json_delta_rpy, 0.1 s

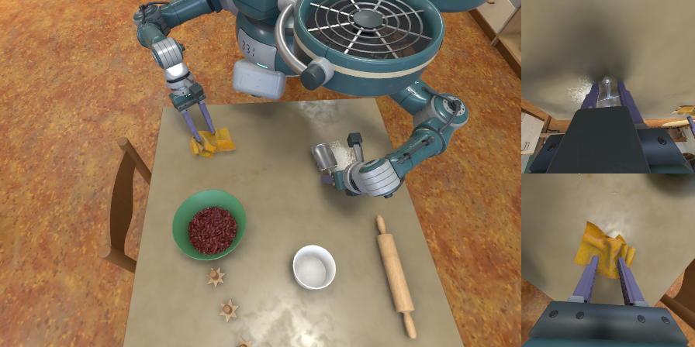R 317 -35 621, 5 37 -93, 98 -20 -3, 36. L 182 319 604, -29 -41 -86, 83 -56 -1, 36. Camera 580 422 1249, -37 -34 -86, -67 74 0

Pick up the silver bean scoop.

{"right": {"position": {"x": -1.0, "y": 1.1, "z": 9.6}, "rotation": {"roll": 1.6, "pitch": 0.0, "yaw": 1.0}}, "left": {"position": {"x": -0.1, "y": -0.4, "z": -0.2}, "grip": 0.00}}
